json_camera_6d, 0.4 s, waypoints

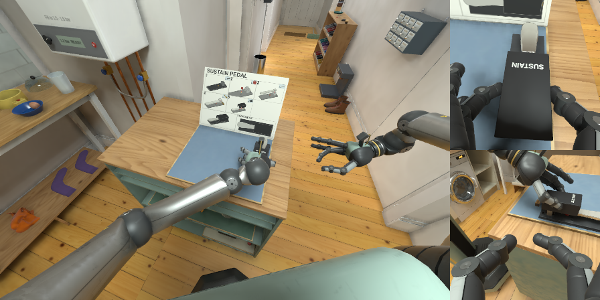R 355 49 600, -92 33 21, -11 -74 66, 19, tips 0 -19 145, 23 102 129, 0 18 147, -23 102 129. L 144 35 707, 23 -12 97, 95 23 -20, 52, tips 0 37 145, 23 -79 145, 0 -33 146, -23 -79 145. Head -11 48. Camera 629, 0 -67 -75
{"right": {"position": [0.355, 0.049, 0.600], "rotation": [-0.374, -0.582, -0.722, -0.113, -0.745, 0.658], "gripper": 0.019, "thumb": [0.000, -0.019, 0.145], "index": [0.023, 0.102, 0.129], "middle": [0.000, 0.018, 0.147], "ring": [-0.023, 0.102, 0.129]}, "left": {"position": [0.144, 0.035, 0.707], "rotation": [0.202, -0.965, -0.168, 0.952, 0.234, -0.197], "gripper": 0.052, "thumb": [0.000, 0.037, 0.145], "index": [0.023, -0.079, 0.145], "middle": [0.000, -0.033, 0.146], "ring": [-0.023, -0.079, 0.145]}, "head": [-0.197, 0.840]}

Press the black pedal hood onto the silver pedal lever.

{"right": {"position": [0.356, 0.049, 0.600], "rotation": [-0.374, -0.582, -0.722, -0.112, -0.745, 0.658], "gripper": 0.019, "thumb": [0.000, -0.019, 0.145], "index": [0.023, 0.103, 0.129], "middle": [0.000, 0.017, 0.146], "ring": [-0.023, 0.103, 0.129]}, "left": {"position": [0.143, 0.041, 0.713], "rotation": [0.202, -0.965, -0.169, 0.952, 0.234, -0.198], "gripper": 0.037, "thumb": [0.000, 0.005, 0.134], "index": [0.023, -0.079, 0.145], "middle": [0.000, 0.014, 0.125], "ring": [-0.023, -0.079, 0.145]}, "head": [-0.196, 0.840]}
